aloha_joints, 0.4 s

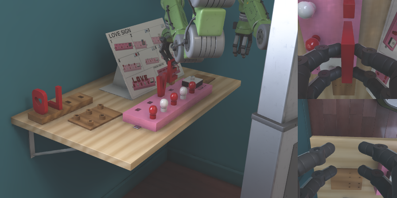R joints 33 -23 77 61 115 154 -28, 405 -408 175, 0 0 -100, -35 94 0, 30, tips 18 -23 146, 18 23 147, -18 23 146, -18 -23 147. L joints -31 12 42 61 132 140 -4, 509 -85 169, 5 -14 -99, 96 29 0, 10, tips 18 13 146, 18 -13 146, -18 -13 146, -18 13 146. Torso joints 767. Base. Camera -723 1114 732, 69 -60 -40, -64 -76 4
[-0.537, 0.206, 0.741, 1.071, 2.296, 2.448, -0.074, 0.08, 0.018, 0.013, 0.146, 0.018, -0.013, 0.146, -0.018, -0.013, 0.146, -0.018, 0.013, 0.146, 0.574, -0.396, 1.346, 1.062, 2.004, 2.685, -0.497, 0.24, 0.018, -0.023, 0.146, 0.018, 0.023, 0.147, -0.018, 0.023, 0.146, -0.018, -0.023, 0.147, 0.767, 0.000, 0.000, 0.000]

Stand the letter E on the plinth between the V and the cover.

[-0.535, 0.208, 0.692, 1.087, 2.340, 2.389, -0.032, 0.00, 0.018, -0.006, 0.136, 0.018, 0.014, 0.131, -0.018, 0.014, 0.131, -0.018, -0.014, 0.132, 0.575, -0.396, 1.346, 1.062, 2.005, 2.685, -0.498, 0.24, 0.018, -0.023, 0.146, 0.018, 0.022, 0.147, -0.018, 0.023, 0.146, -0.018, -0.024, 0.146, 0.767, 0.000, 0.000, 0.000]
